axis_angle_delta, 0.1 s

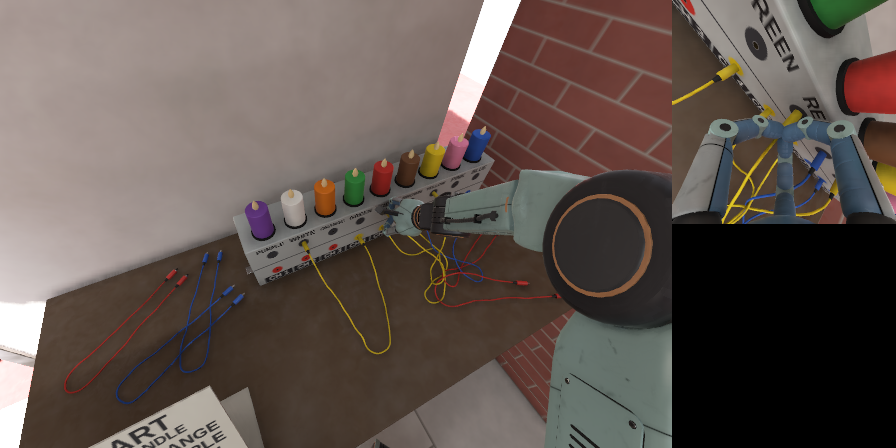R 548 366 126, 40 55 -74, 92 -20 35, 0, tips 0 -9 134, 4 3 130, -8 6 134. Base. Head 30 51. Camera 39 249 714, 54 32 -78, 51 -86 0

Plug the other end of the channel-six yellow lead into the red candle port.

position: -0.1 -0.2 0.0; gripper: 1.3; thumb: 0.0 1.9 -1.5; index: -1.8 -1.1 -1.8; middle: 2.3 -1.5 -2.4
